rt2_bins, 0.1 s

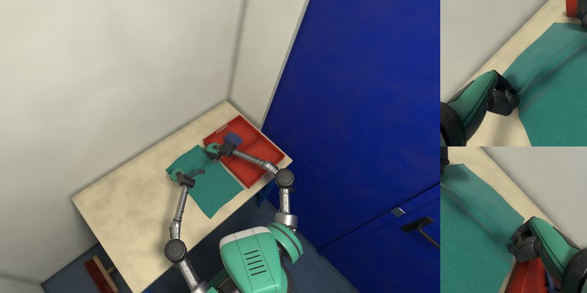R 724 -323 16, 3 0 -100, 99 14 3, 0, tips 17 41 122, 17 58 124, 6 45 62, -10 43 56, -22 42 51. L 721 -88 15, 2 -1 -100, -99 14 -2, 0, tips 16 -40 122, 17 -57 124, 7 -45 63, -10 -43 56, -22 -42 51. Base. Camera 149 306 1481, 34 -42 -84, -67 -73 9

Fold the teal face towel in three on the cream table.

0 124 128 142 128 128 128 255 128 128 128 128 128 128 128 128 128 128 128 128 128 128 128 124 128 141 128 128 128 255 128 127 128 128 128 128 128 128 128 128 128 128 128 128 128 128 128 128
